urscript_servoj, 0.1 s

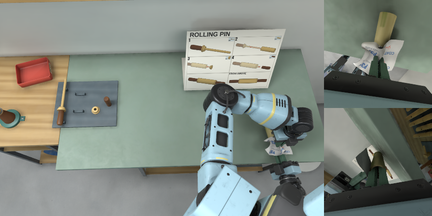R joints 25 11 -58 97 -32 -21 -16, 420 111 41, 71 68 -18, -42 20 -88, 7. L joints 88 34 -92 98 85 -77 -73, 432 123 71, -13 -14 -98, 69 -73 1, 3. Torso joints 490. Base. Camera -76 362 1097, 29 23 -93, 63 -78 0
servoj([0.4344, 0.1877, -1.0176, 1.6941, -0.5612, -0.3606, -0.2830]) # right
rq_move(239) # right
servoj([1.5388, 0.5973, -1.6085, 1.7187, 1.4883, -1.3460, -1.2711]) # left
rq_move(247) # left
set_torso([0.490])
set_base([0.000, 0.000, 0.0000])

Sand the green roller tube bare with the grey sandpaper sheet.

servoj([0.4519, 0.1906, -1.0343, 1.6931, -0.5593, -0.3735, -0.2990]) # right
rq_move(204) # right
servoj([1.5266, 0.6024, -1.6036, 1.6871, 1.4981, -1.3436, -1.3116]) # left
rq_move(241) # left
set_base([0.000, 0.000, 0.0002])
